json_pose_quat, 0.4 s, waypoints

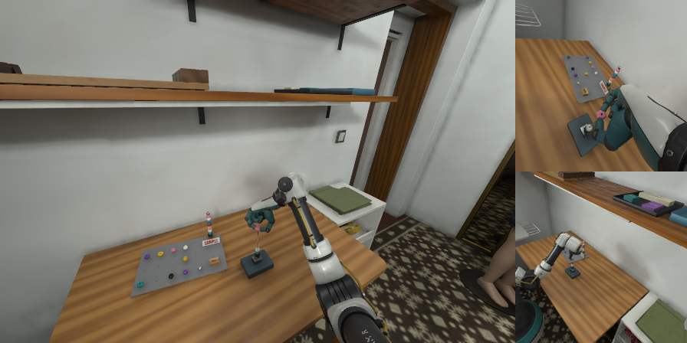R 543 -296 178, -15 20 -97, 80 60 0, 6, tips 18 31 106, 18 61 108, 7 44 68, -10 41 60, -21 41 54. Base. Camera 105 -48 628, 80 -44 -40, -47 -88 3
{"arm": {"position": [0.543, -0.296, 0.178], "rotation": [0.114, -0.446, -0.886, -0.058], "gripper": 0.006, "thumb": [0.018, 0.031, 0.106], "index": [0.018, 0.061, 0.108], "middle": [0.007, 0.044, 0.068], "ring": [-0.010, 0.041, 0.060], "little": [-0.021, 0.041, 0.054]}, "base": [0.000, 0.000, 0.000]}

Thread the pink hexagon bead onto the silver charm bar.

{"arm": {"position": [0.542, -0.297, 0.170], "gripper": 0.004, "thumb": [0.017, 0.032, 0.106], "index": [0.018, 0.058, 0.106], "ring": [-0.010, 0.042, 0.060], "little": [-0.021, 0.040, 0.054]}}
